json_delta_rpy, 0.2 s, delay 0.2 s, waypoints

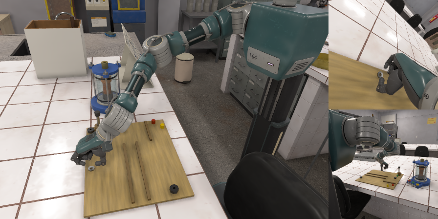R 705 -95 28, 0 -1 -100, 88 -47 1, 19, tips 17 23 106, 17 70 108, 6 44 74, -10 40 66, -21 39 60. Base. Camera 785 511 644, -43 -72 -55, -87 49 4

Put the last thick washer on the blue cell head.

{"arm": {"position": {"x": -0.3, "y": -0.9, "z": -21.6}, "thumb": {"thumb_x": -0.1, "thumb_y": 0.0, "thumb_z": 0.0}, "index": {"index_x": 0.0, "index_y": 0.1, "index_z": 0.0}, "middle": {"middle_x": 0.0, "middle_y": 0.0, "middle_z": 0.1}, "ring": {"ring_x": -0.1, "ring_y": -0.2, "ring_z": -0.1}, "little": {"little_x": 0.2, "little_y": 0.0, "little_z": -0.5}}, "base": {"forward": 0.0, "left": 0.3, "turn_left": 0.0}}
